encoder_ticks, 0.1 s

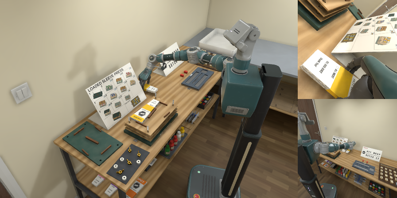R joints 73 48 -90 42 -49 61 86, 646 -367 48, 13 -5 -99, 35 94 0, 63, tips 15 8 125, 23 84 125, 6 86 125, -10 40 60, -21 40 54. Torso joints 709. Base. Camera 252 1054 1062, 19 -77 -61, -97 -24 0
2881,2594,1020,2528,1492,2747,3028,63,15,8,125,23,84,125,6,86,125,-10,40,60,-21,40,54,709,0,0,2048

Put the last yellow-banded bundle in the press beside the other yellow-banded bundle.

2938,2660,1011,2619,1467,2768,3085,48,17,32,122,23,72,124,6,74,123,-10,41,57,-21,41,52,709,0,0,2048
